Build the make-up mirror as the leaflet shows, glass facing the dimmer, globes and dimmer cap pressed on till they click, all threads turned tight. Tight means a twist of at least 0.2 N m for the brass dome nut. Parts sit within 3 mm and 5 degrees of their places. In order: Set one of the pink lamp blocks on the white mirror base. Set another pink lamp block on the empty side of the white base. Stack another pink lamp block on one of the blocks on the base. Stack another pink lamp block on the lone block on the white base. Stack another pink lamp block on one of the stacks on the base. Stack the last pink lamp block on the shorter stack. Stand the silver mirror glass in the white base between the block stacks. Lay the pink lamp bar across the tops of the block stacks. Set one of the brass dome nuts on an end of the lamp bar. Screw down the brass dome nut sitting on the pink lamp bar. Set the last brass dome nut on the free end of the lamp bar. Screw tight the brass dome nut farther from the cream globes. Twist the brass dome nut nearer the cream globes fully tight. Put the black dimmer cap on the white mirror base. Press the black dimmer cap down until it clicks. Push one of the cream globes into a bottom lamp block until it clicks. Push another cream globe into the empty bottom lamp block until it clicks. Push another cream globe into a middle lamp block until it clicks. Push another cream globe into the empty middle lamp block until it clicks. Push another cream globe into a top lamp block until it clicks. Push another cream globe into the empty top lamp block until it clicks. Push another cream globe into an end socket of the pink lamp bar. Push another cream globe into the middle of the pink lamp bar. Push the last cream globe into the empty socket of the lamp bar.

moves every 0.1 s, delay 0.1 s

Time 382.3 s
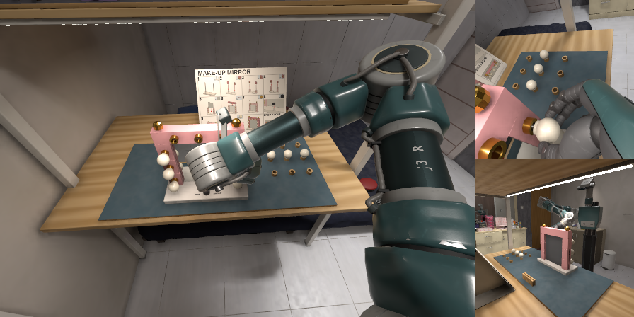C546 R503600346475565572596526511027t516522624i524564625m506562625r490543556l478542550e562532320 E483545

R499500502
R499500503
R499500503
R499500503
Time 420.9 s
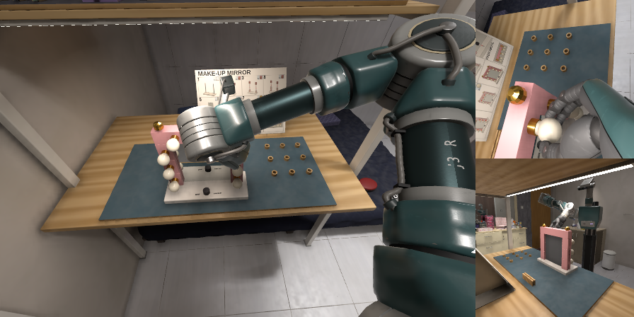C545 R493585348459557571586550509026t514523625i524565626m506565625r490543556l478542551e565524317 E483545

R499501500
R499501498
R499501496
hold
hold
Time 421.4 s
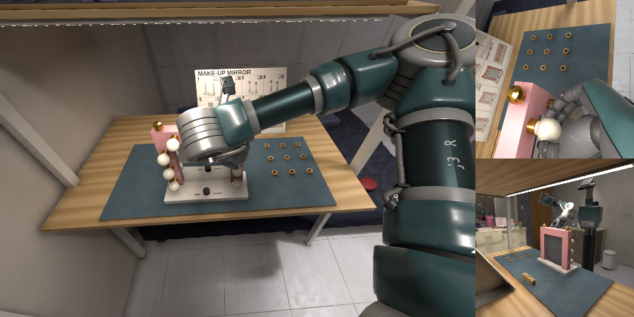C546 R493586347459557571586550509026t515523625i524565626m506565625r490543556l478542551e565524317 E483545

R500500498t502510498i499495499m500498500
R499500499t500503500i500498500m500499500
Rt500499500i500501500m500501500
Rt500499500i500501500
Rt500498500i500502500m500502500
R500499497t500498500i500503500m500503500
R502497490t500495500i500507500m500507500r500499501l500499501
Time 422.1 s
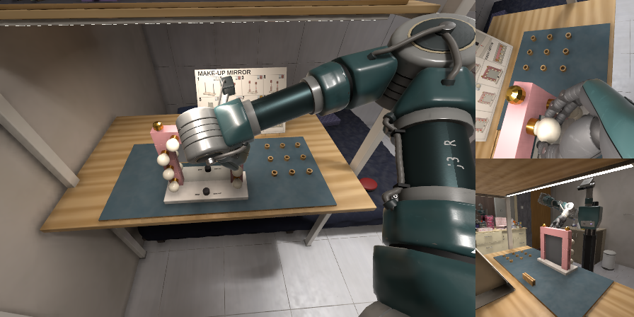C546 R493586347460557571586550509031t515521625i525567626m506566625r490543556l478542551e565524316 E483545

R506494483t500491499i499512499m500512500r500499502l500500503
R515492476499499498500t500490499i499513499m500514500r500498506l500499504
R527491473496497497500t500494499m500510500r500499504l501498506
R544493481492496494500t500498500r500497504e549500477
